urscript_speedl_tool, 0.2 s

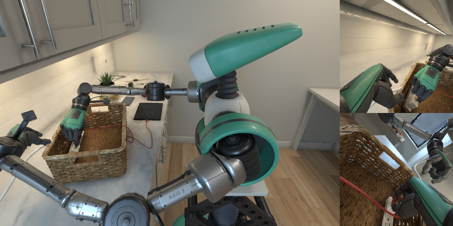R -378 476 633, -17 98 -8, -1 -8 -100, 2, tips 11 33 124, 17 56 126, 6 45 62, -10 43 56, -22 42 51. L -430 380 531, 20 67 71, 84 26 -48, 17, tips 15 -25 124, 15 -69 125, 7 -44 74, -10 -40 66, -21 -39 59. Base. Camera 1494, 0 47 88, 100 -1 0

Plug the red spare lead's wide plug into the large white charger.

speedl(in_tool([0.002, -0.004, -0.020, 0.00, 0.00, 0.00]), a=5) # right
rq_move(255) # right
set_thumb([0.000, 0.000, 0.000]) # right
set_index([0.000, 0.000, 0.000]) # right
set_middle([0.000, 0.000, 0.000]) # right
set_ring([0.000, 0.000, 0.000]) # right
set_little([0.000, 0.000, 0.000]) # right
speedl(in_tool([0.000, 0.000, 0.000, 0.00, 0.00, 0.00]), a=5) # left
rq_move(211) # left
set_thumb([0.000, 0.000, 0.000]) # left
set_index([0.000, 0.000, 0.000]) # left
set_middle([0.000, 0.000, 0.000]) # left
set_ring([0.000, 0.000, 0.000]) # left
set_little([0.000, 0.000, 0.000]) # left
set_base([0.000, 0.000, 0.00])
